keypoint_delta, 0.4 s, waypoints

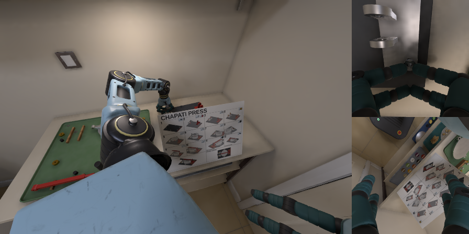R 196 279 1, -19 92 34, -82 -34 46, 112, tips 19 -66 131, 19 66 131, -19 66 131, -19 -66 131. L -78 591 627, 0 100 -1, -95 0 -30, 6, tips 19 10 109, 19 -12 109, -19 -7 108, -19 6 107. Base. Head 60 46. Camera 1436, 0 72 70, 100 0 0

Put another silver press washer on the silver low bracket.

R500500500t500500500i500500500m500500500r500500500 L500511499507500504495499501t500497498i500505497m500501499r500499499 B500500500
